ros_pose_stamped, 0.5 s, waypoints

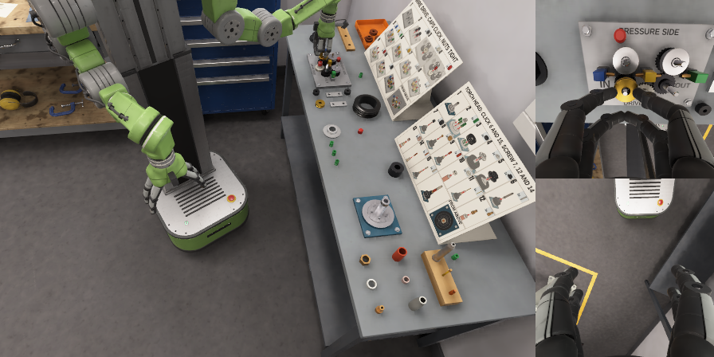R 430 -160 974, 0 0 -100, 0 100 0, 126, tips 18 -74 147, 18 74 147, -18 74 147, -18 -74 147. L 62 655 871, -1 -3 -100, 89 -46 0, 20, tips 19 18 146, 18 -18 146, -18 -6 142, -18 6 142. Base. Camera 950 -231 1761, -45 32 -83, 56 83 2
right_pose: {position: {x: 0.4299, y: -0.1596, z: 0.9742}, orientation: {x: 0.001, y: -1.000, z: -0.001, w: 0.002}}
right_gripper: {position: 0.1261}
right_thumb: {thumb_x: 0.0184, thumb_y: -0.0738, thumb_z: 0.1467}
right_index: {index_x: 0.0184, index_y: 0.0737, index_z: 0.1467}
right_middle: {middle_x: -0.0184, middle_y: 0.0737, middle_z: 0.1467}
right_ring: {ring_x: -0.0184, ring_y: -0.0737, ring_z: 0.1467}
left_pose: {position: {x: 0.0619, y: 0.6552, z: 0.8711}, orientation: {x: 0.853, y: 0.522, z: -0.014, w: 0.010}}
left_gripper: {position: 0.0203}
left_thumb: {thumb_x: 0.0186, thumb_y: 0.0179, thumb_z: 0.1463}
left_index: {index_x: 0.0184, index_y: -0.0184, index_z: 0.1462}
left_middle: {middle_x: -0.0184, middle_y: -0.0055, middle_z: 0.1419}
left_ring: {ring_x: -0.0184, ring_y: 0.0057, ring_z: 0.1419}
base: {forward: 0.0000, left: 0.0000, turn_left: 0.000}

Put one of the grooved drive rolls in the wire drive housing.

right_pose: {position: {x: 0.4301, y: -0.1601, z: 0.9740}, orientation: {x: -0.003, y: -1.000, z: -0.002, w: 0.001}}
right_index: {index_x: 0.0184, index_y: 0.0736, index_z: 0.1467}
right_middle: {middle_x: -0.0184, middle_y: 0.0736, middle_z: 0.1467}
right_ring: {ring_x: -0.0184, ring_y: -0.0736, ring_z: 0.1467}
left_pose: {position: {x: 0.0616, y: 0.6556, z: 0.8573}, orientation: {x: 0.853, y: 0.522, z: -0.014, w: 0.010}}
left_gripper: {position: 0.0057}
left_thumb: {thumb_x: 0.0185, thumb_y: 0.0000, thumb_z: 0.1391}
left_index: {index_x: 0.0184, index_y: 0.0068, index_z: 0.1348}
left_middle: {middle_x: -0.0184, middle_y: 0.0051, middle_z: 0.1368}
left_ring: {ring_x: -0.0184, ring_y: -0.0050, ring_z: 0.1368}
base: {forward: 0.0003, left: 0.0008, turn_left: 0.000}
